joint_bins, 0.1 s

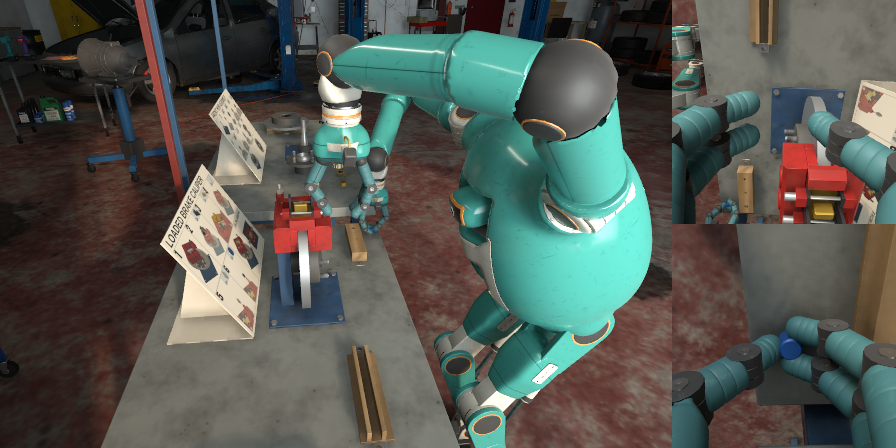R joints 85 100 -98 137 69 -56 61, 305 -341 17, 0 0 -100, 100 3 0, 0, tips 0 -9 144, 12 9 146, -12 5 145. L joints 154 68 -110 101 -52 86 54, 460 169 363, 1 0 -100, 100 1 1, 30, tips 0 24 145, 12 -23 147, -12 -23 147. Torso joints 418. Base. Camera 525 795 686, -8 -87 -49, -100 9 -1

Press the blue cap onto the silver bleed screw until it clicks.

128 128 128 128 129 128 128 1 128 128 128 128 128 128 128 128 128 128 128 128 128 128 128 128 60 128 128 128 128 128 128 128 128 128 128 128 128 128
